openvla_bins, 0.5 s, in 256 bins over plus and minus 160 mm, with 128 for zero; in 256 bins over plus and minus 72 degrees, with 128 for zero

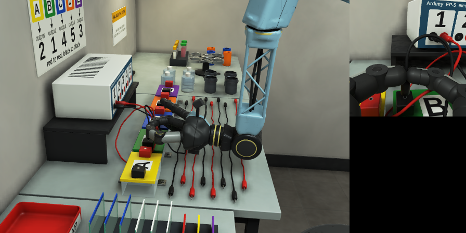R -75 26 1024, -98 -14 17, 21 -38 90, 0, tips 0 -13 157, 30 126 155, 0 8 159, -30 126 156. Base. Camera 550, 2 -92 -39

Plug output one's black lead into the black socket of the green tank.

128 135 131 128 128 128 0 128 128 128 128 128 128 128 128 128 128 128 128 128 128 128
